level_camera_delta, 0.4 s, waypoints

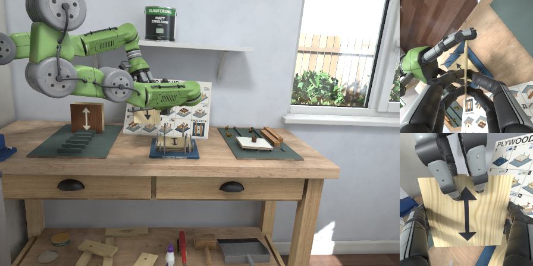R -209 260 1275, -73 36 58, 67 19 72, 126, tips 18 -77 145, 18 79 144, -18 80 144, -18 -78 144. L -213 208 1295, 33 92 -20, -71 38 59, 0, tips 19 5 145, 18 -7 146, -18 -6 146, -18 5 146. Base. Camera 1323, 2 27 96, 100 -6 0

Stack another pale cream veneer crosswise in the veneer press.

R500500500500500500497t500506501i500489503m500489503r500511503 L500500500t500469478i500544465m500543466r500461469 B500500500
